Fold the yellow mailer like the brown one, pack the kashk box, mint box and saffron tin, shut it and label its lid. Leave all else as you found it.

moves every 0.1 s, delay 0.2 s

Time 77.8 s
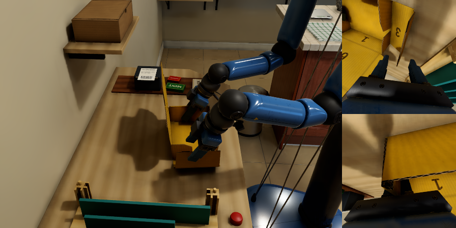C535 R515687505447585498506501400013e616634544 L518662426462589524506529404048e614628435

L501523491498505484500
L501525498498504485500
L500522501498503487500
L500513502499502493500
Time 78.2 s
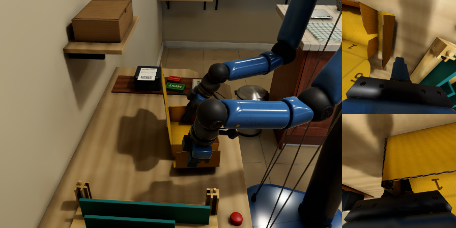C535 R515687505447585498506501400013e616634544 L518669418487596524506525403000e601620430

hold
hold
L500500499
hold
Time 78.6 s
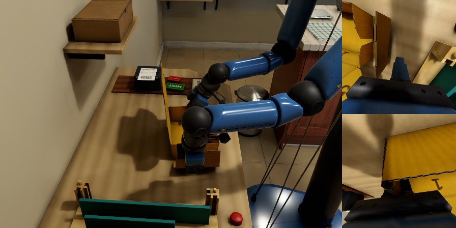C535 R515687505447585498506501400013e616634544 L518675418499597523505523403000e595616429

hold
L500500500
L501499499
hold
hold
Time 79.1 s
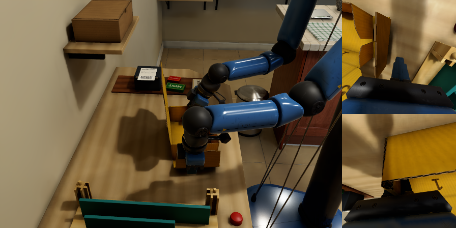C535 R515687505447585498506501400013e616634544 L518675418499597523505523403000e595616429

L499501500
hold
L499506505504500500500
L499515515512500500500
L499519519515499500500
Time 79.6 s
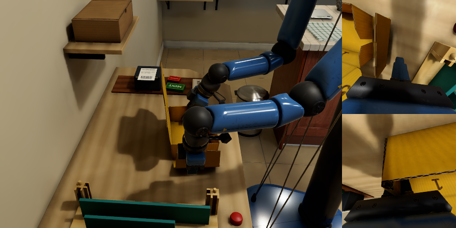C535 R515687505447585498506501400013e616634544 L518675418499597524505524403000e595617429

L499516517512499501500
L499510513508500501500
L500504510505500500500
L499496509502499503500
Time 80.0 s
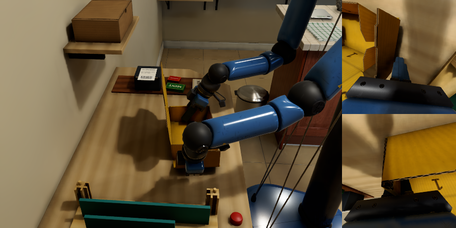C535 R515687505447585498506501400013e616634544 L518682426498591541506541409000e594615427

L499488511500497507500
L499484515499495510500
L499482519498494514500
L499485521497493516515
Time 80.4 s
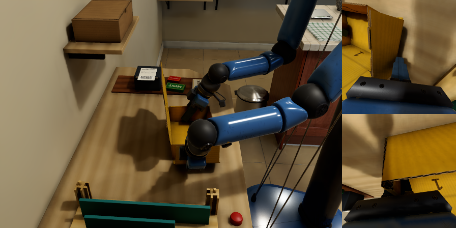C535 R515687505447585498506501400013e616634544 L518679430490590543506544410000e598618429

L499489520497492516500
L499494519498493515532
L500498517498493515500
L500501513498495511500
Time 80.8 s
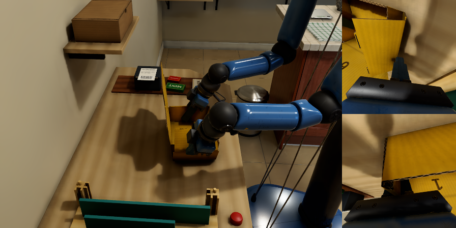C535 R515687505447585498506501400013e616634544 L517672438464586536506541409000e613628436

L500503507
hold
hold
hold
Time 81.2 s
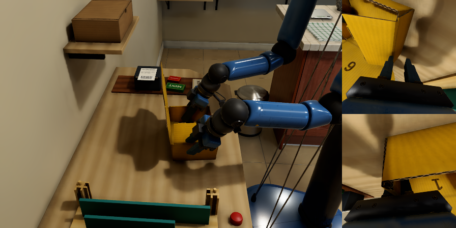C535 R515687505447585498506501400013e616634544 L518672442451581532506540408032e624632441

hold
L500500503
L499500507499500501510
L499500514498498506500
L500500519498496509512
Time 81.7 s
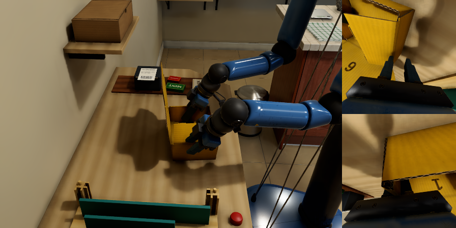C535 R515687505447585498506501400013e616634544 L518671443451581532506539408032e624632441

L501503521497497506500
L499507517495499502497
L498513510493500500500
L499518504490500499491
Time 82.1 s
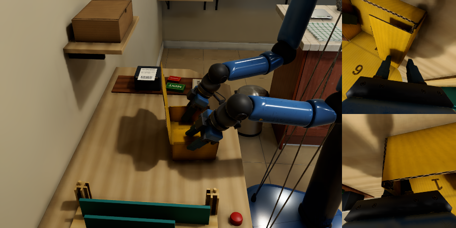C535 R515687505447585498506501400013e616634544 L517671450443578526506536407043e630633444

L500519500489500499500
L501521501489501499490
L500522499488501498500
L500521499488500498497
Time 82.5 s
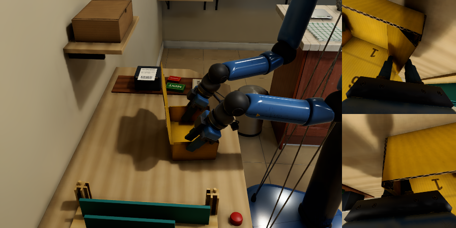C535 R515687505447585498505501400013e615633544 L517677451443581513506520402029e630633445

L499518496490500498500
L500516494492500498475
L500511494495500499500
hold
